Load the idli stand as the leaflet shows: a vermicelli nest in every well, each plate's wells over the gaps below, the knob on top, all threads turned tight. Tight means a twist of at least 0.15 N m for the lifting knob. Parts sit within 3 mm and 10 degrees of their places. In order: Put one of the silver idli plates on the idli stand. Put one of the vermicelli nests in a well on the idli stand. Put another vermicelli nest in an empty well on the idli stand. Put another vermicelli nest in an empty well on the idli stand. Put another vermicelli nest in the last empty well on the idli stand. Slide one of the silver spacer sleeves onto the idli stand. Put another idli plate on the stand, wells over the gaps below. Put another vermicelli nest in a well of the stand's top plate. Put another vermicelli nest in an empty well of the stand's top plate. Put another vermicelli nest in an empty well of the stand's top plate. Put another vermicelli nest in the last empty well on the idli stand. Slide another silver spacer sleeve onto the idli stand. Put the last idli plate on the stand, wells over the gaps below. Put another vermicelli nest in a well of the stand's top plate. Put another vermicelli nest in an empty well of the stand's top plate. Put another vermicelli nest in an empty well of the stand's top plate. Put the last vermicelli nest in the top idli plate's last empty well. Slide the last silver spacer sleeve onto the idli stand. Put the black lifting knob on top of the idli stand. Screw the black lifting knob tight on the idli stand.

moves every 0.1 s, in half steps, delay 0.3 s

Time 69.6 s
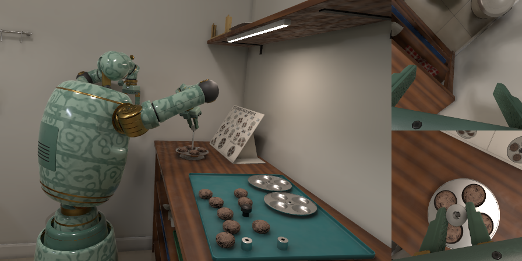C511 R505571632527587542583500445026e515516542 L411556666499600500428500569110e342518673

R499542498
R499560498
R498566499501498498500
R498570499
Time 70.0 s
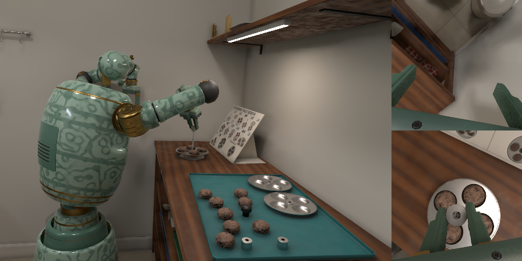C511 R505573632527587542583500445026e516517542 L411556666500600500428500569110e342518673

R499566498
R499552498
R499536498
R498524499e501508504
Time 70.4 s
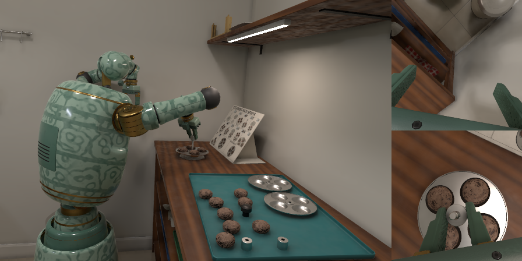C511 R505587632528586542584499445026e517524544 L411556666499600500428500569110e342519673

R498518499e498502506
R499516498
R499514498499500502511
R499510498
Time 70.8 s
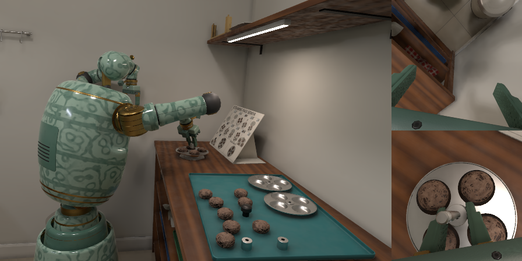C511 R505596632528586542584500445026e518529545 L411556666499600500428500569110e342518673

R498502499500500500500
hold
hold
hold
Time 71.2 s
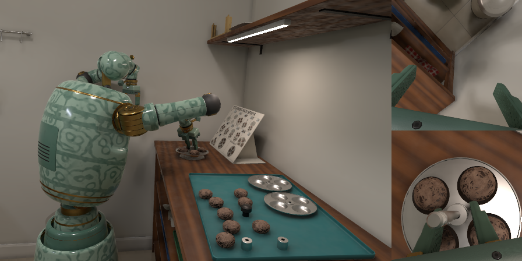C511 R505599631527587542584500445037e518530546 L411556666499600500428500569110e342518673

R493478488
R484456470500500500507
R474442446
R476444426500502500500
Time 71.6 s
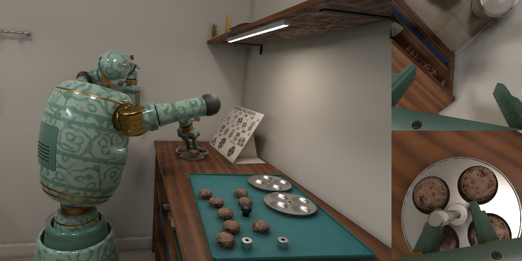C511 R505599631528587542584500445037e518530546 L411556666499600500428500569110e342518673

R506460410500506500500
R540484403500510500500
R561500401499512502500
R568504406498512501500e504516389
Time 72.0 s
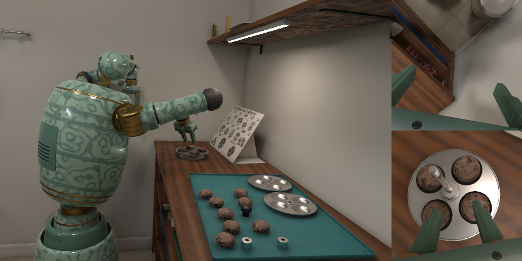C511 R501587619528586542583500445044e519524537 L411556666500600500428500569110e342518673

R570504408498512499500e496520388
R568504408498512499500e490528388
R568506406498510499500e482536388
R570506406498510499500
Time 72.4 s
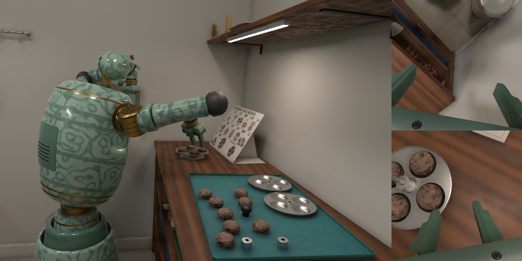C511 R514587599531586540579500438044e522526514 L411556666500600500428500569110e342519673

R571506404500512500500
R570506406500512500500
R570506408498512499500
R570506406498512499500
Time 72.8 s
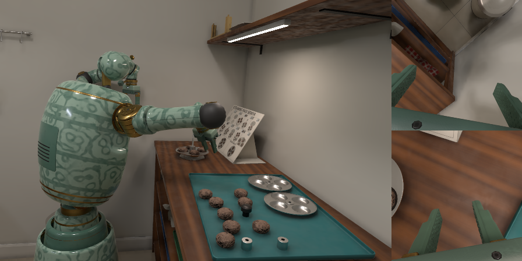C511 R528588579534586537574500433044e518533490 L411556666500600500428500569110e342519673

R570504406498512499500
R570504406498512499500
R570506406498512499500
R570506406498512499500
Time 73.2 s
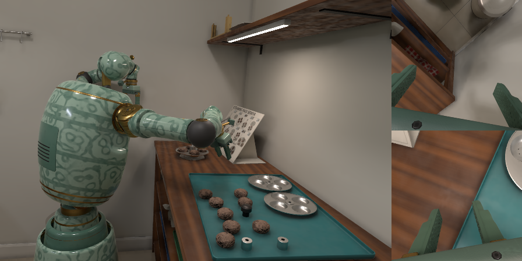C511 R543590560536586535568501427044e510546472 L411556666500600500428500569110e342519673

R571506404498512499500
R570504406501512498500
R570504406501512498500e479518485
R571504404498512499500e488514492
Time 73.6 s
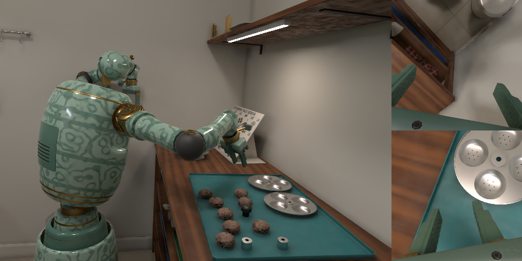C511 R557591541539587531562500422044e501554463 L411556666500600500428500569110e342519673

R570506406498512499500e493508496
R570506406498512499500e498504499
R570504406498512499500
R570504408499512498500
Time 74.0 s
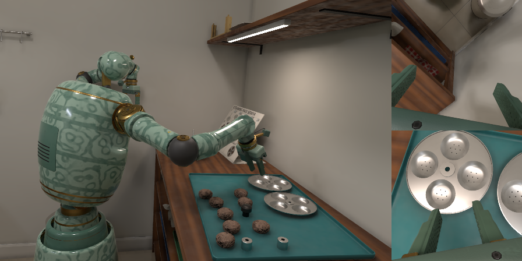C511 R572592521541587528556501417044e496557459 L411556666500600500428500569110e342519673

R570510408499512498500
R564520413499512498500
R544534436
R523542465498504499500e508504509
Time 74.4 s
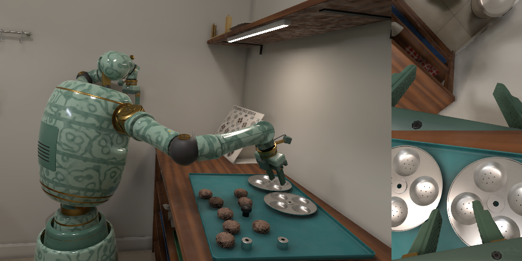C511 R587593502544587525549500413044e497557460 L411556666500600500428500569110e342519673

R508528486
R503508497501502498500
hold
hold
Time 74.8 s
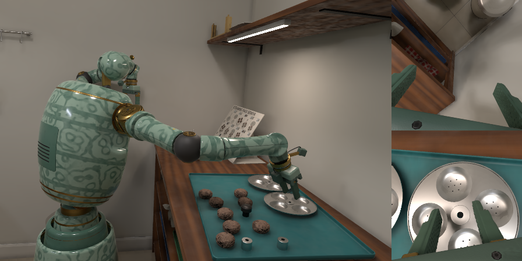C511 R595601491544587523545500411044e500555462 L411556666500600500428500569110e342519673

hold
hold
R499500502
hold
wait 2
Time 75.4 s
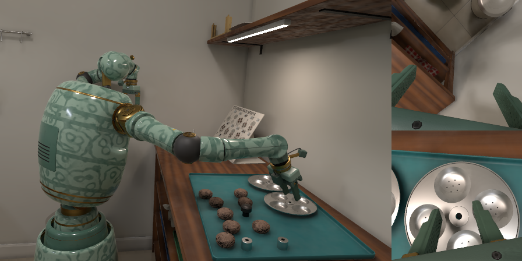C511 R595601491545586523544500410044e500555462 L411556666499600500428500569110e342519673

R500500500500512500500
R502500499500524500500
R502500499498532499500
R501502498498532499500
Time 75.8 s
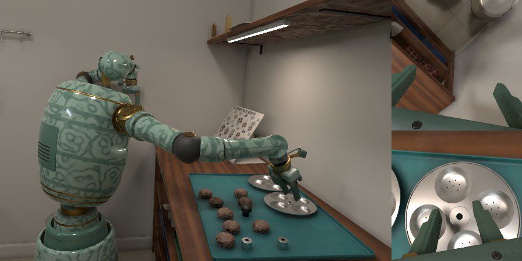C511 R595602491545586522544500410044e500555462 L411556666499600500428500569110e342519673

R501508498500526500500
R501514498500520500500
R499512498
hold
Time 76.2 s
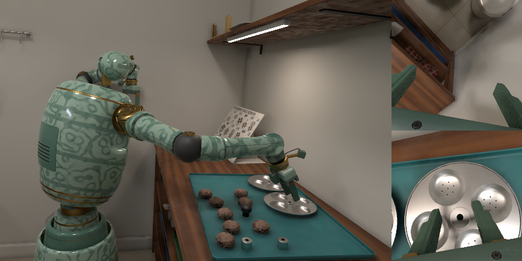C511 R596602491549587511523500403044e500555462 L411556666499600500428500569110e342519673

hold
hold
R500500500
R500502500
R500506500
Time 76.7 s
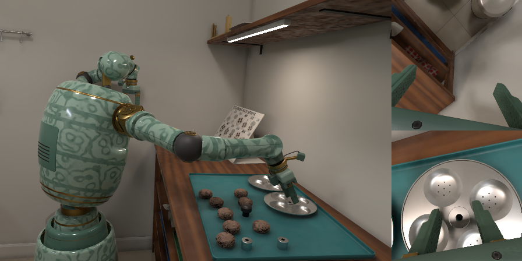C511 R596604490549587508516500401044e500555462 L411556666499600500428500569110e342519673

R498508499500502500500
R498508499
R498508499
R498508499
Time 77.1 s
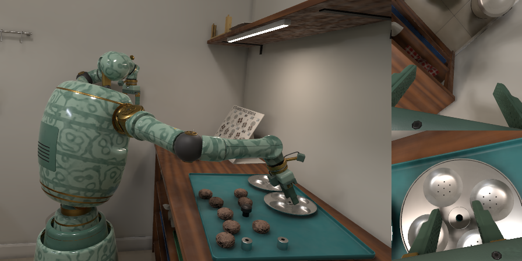C511 R596605490549587508516500401044e500555462 L411556666499600500428500569110e342519673

R500500500
hold
hold
hold
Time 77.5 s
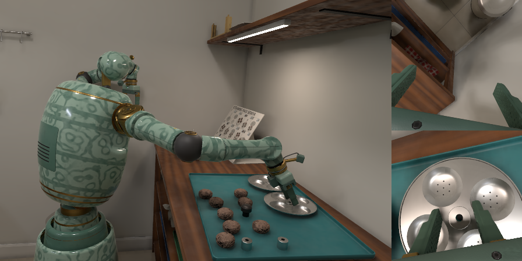C511 R596606490550586508515500401044e500555462 L411556666500600500428500569110e342519673

hold
hold
R499500498500500500478
hold
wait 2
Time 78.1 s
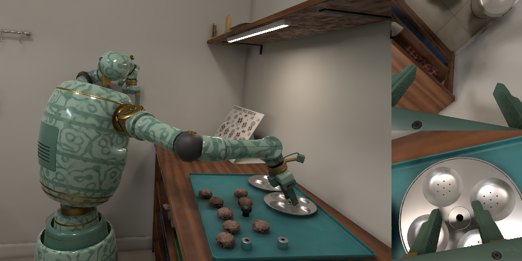C511 R596606491549587508516500401044e501554463 L411556666500600500428500569110e342519673

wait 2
R498474501500500500490
R496446507500498500500
R482428532500496500500
R464428556500494500500
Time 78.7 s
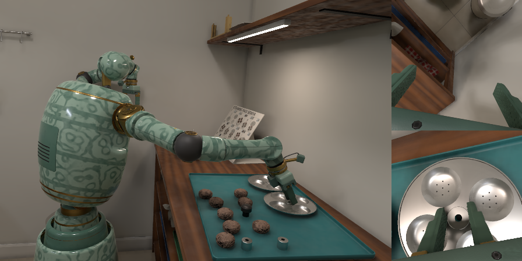C511 R595606490549587508516500401030e500555462 L411556666499600500428500569110e342519673

R451444579500492500500
R443464591502490501500
R439476597502490501500e501500502
R439476597500490500500e510500509
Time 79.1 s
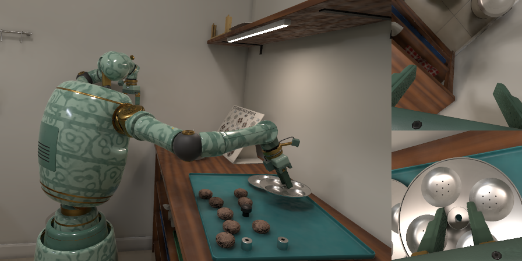C511 R590592498549587509519500402030e500554462 L411556666499600500428500569110e342519673

R439476599500490500500
R439476599502490501500
R439476597502488501500
R439476597502488501500
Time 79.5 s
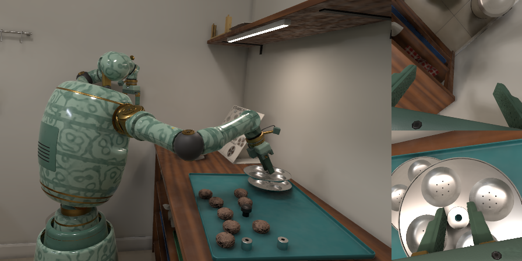C511 R578587518549587512525499403030e500553462 L411556666499600500428500569110e342519673

R438478596500490500500
R437476598500490500500
R437476598500488500500
R440476595502488501500e538460555
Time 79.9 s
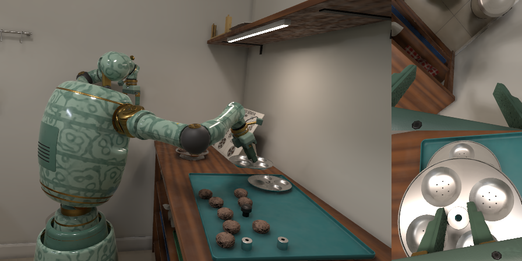C511 R566582538547587516532500405030e505549466 L411556666499600500428500569110e342519673

R440476595502490501500e536456561
R438476594502490501500e534452569 Le500500500
R438478596500490500500e531454576
R440476595500490500500e528458581
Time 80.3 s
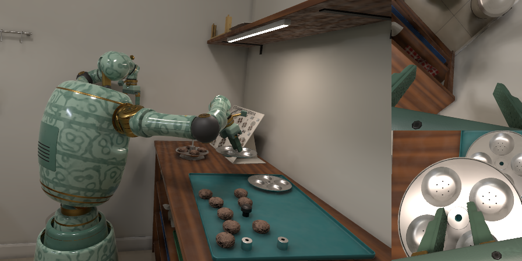C511 R553578559546587519539500408030e512542477 L411556666499600500428499569110e342518673

R438476594500490500500e523458584
R438476594502488501500e516462591
R440476595502488501500e510462593
R440478595502490501500
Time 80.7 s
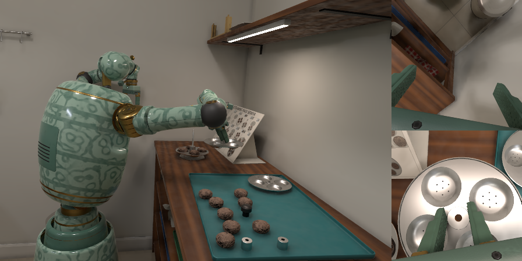C511 R540573579544587522545499411030e519533493 L411556666499600500428500569110e342519673

R439476597502490499500
R441476593501490498500
R438476594500490500500
R438476594502490501500
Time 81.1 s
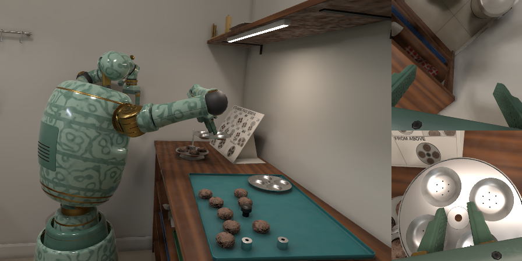C511 R527569599543587526552500415030e522524513 L411556666499600500428499569110e342519673

R440476595502488501500
R444480588502490501500
R459502565502492501500
R476522539
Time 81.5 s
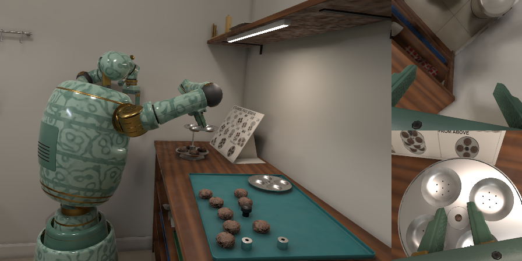C511 R514564620541587529558500419030e518519534 L411556666499600500428500569110e342518673

R492520514
R497506503501498498500
hold
R501496498500500500500
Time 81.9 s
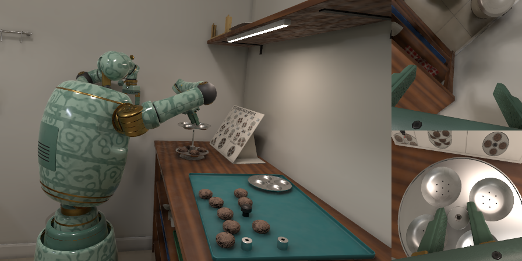C511 R507566632539587531562500421030e514519548 L411556666499600500428500569110e342519673

R501498498
R499502498
R497506497
R499508498
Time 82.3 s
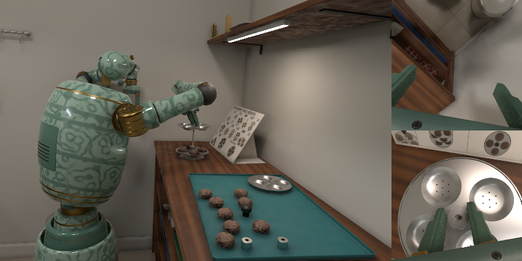C511 R507566632539587531562500422030e514519549 L411556666500600500428500569110e342519673

R499508498
R499508498
R499508498
hold
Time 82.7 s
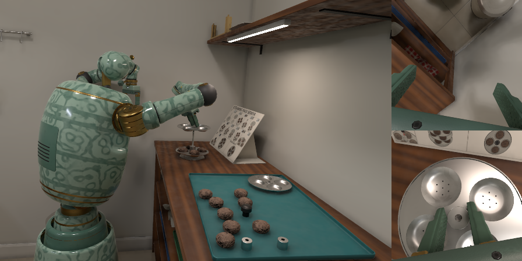C511 R506568632539587531562500422030e514520549 L411556666499600500428500569110e342519673

hold
hold
hold
hold
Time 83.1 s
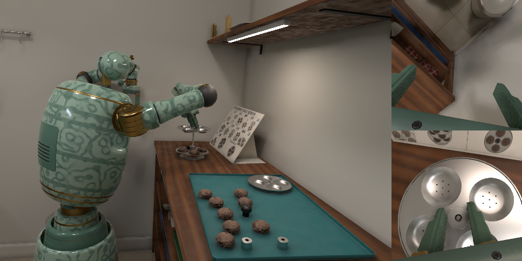C511 R506570632539587531562500422030e514521549 L411556666499600500428500569110e342519673

R499498498
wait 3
R499520498
R499546498
R498564499
R499566498
R497554497
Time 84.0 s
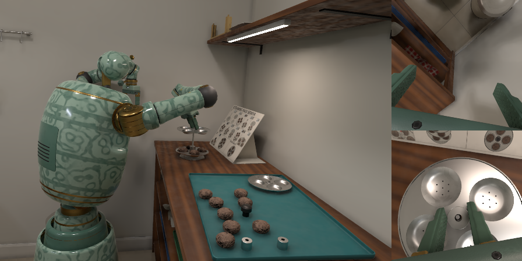C511 R506573632539587531562500421030e515522549 L411556666500600500428500569110e342519673

R497540497
R499526498
R499520498
R499516498e499500502
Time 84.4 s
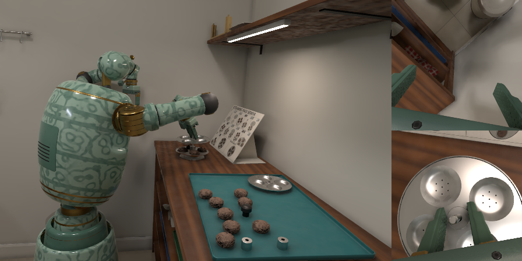C511 R506586632539587531562500421030e516530550 L411556666499600500428500569110e342519673

R499516498500500500512e499500502
Re499502502
hold
hold
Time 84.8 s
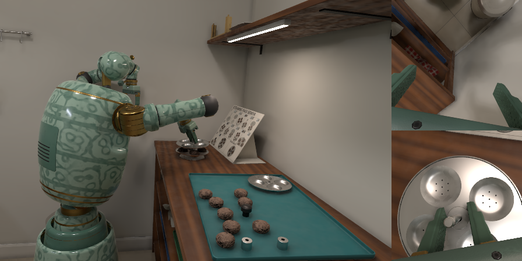C511 R506591632539587531562500422030e517532551 L411556666499600500428500569110e342519673

R498500499
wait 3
R499488498
R493474494
R475460480
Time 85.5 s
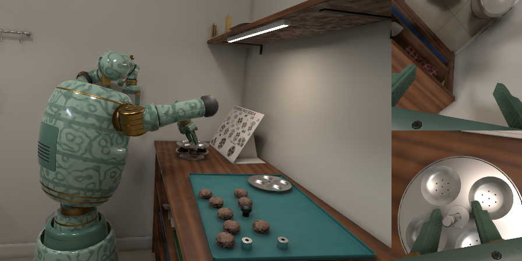C511 R506591632539587531562500421042e517532551 L411556666499600500428500569110e342519673

R459452463500500500524
R461452436498504501500
R476462413496510505500
R501482400493514508500
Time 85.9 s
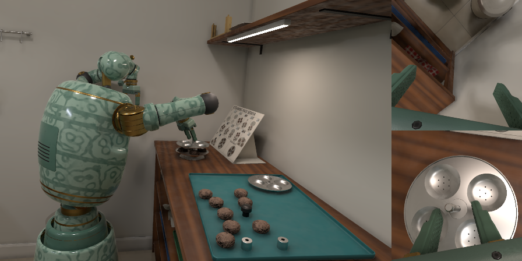C511 R503586629539587531562500422047e517529550 L411556666499600500428500569110e342519673

R526500395491516510500
R539510393490518512500
R539512391492520512500
R538512388492520512500
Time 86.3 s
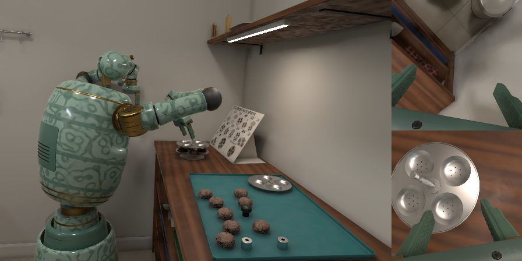C511 R500579611538589526556500417066e519524539 L411556666500600500428500569110e342519673

R537510390492520512500
R535510390492520512500
R532510388492520512500
R528510387494520513500
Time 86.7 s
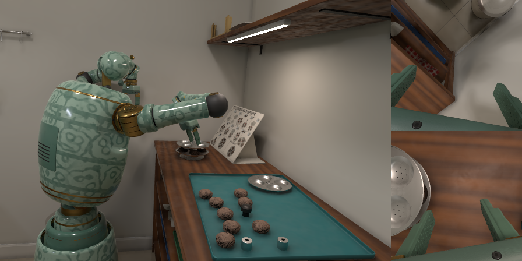C511 R508582588533593517545501411066e523527517 L411556666500600500428500569110e342519673

R526512387494520513500
R522512385494518513500
R516512384494518513500
R512510385496520513500
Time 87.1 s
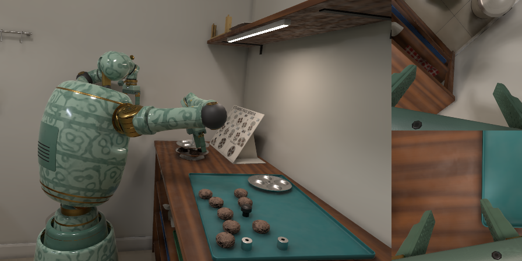C511 R515584565526596510532501405066e520534493 L411556666500600500428500569110e342519673

R509510386496520513500
R508510385496520513500e424564425
R506512385496520513500e419560430
R504512384496518513500e416538439
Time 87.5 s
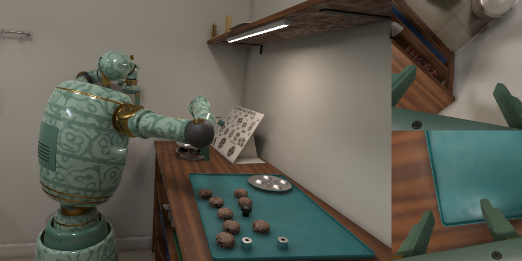C511 R518586541517598505519501402066e508546470 L411556666500600500428500569110e342519673

R504514384496518513500e411512442
R503518386496518513500e409494449
R503526392498518512500e418494461
R502538423498514508500e440506476
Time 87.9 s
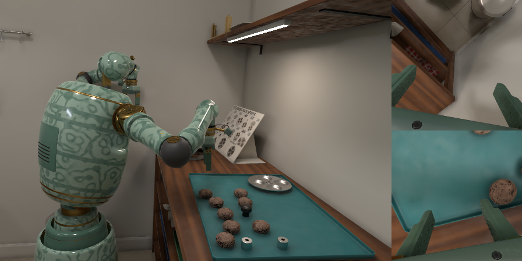C511 R519589517508600502505501400066e491557455 L411556666500600500428500569110e342519673

R502544459e466512490
R501532484498502501500
hold
hold
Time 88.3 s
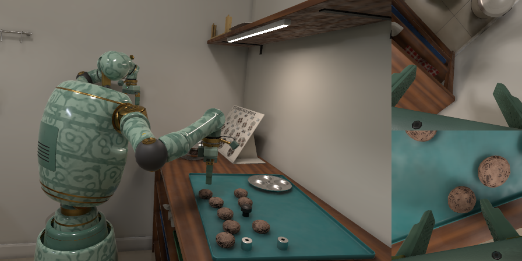C511 R520596499500600501495501400066e474558446 L411556666499600500428500569110e342519673

hold
R492512500
R485526500
R487530500
